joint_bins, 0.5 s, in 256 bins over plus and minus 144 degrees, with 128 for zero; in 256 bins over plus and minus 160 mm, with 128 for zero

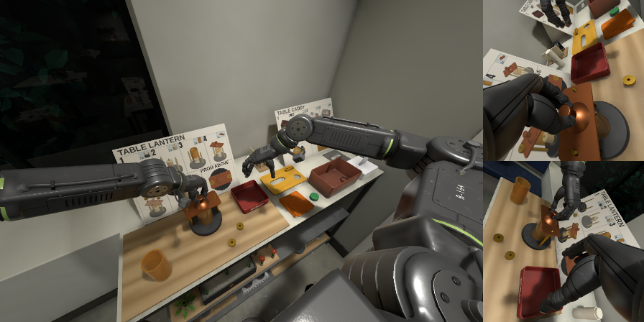R joints 107 83 -106 117 108 -56 -27, 439 -287 205, -1 0 -100, 56 83 0, 79, tips 13 -6 105, 18 83 106, 3 88 105, -11 86 102, -24 85 87. L joints 106 15 -117 100 81 -32 33, 486 -85 152, 0 0 -100, -49 87 0, 10, tips 13 -27 104, 20 -49 106, 5 -50 105, -9 -36 47, -18 -35 43. Torso joints 771. Base. Camera 128 -44 591, 67 -37 -64, -49 -87 0

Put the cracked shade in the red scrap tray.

128 127 128 129 127 129 131 195 128 136 129 128 125 129 128 125 128 128 128 128 128 128 128 133 137 129 135 134 126 121 0 128 128 128 128 128 128 128 128 128 128 128 128 128 128 128 128 128 128 128
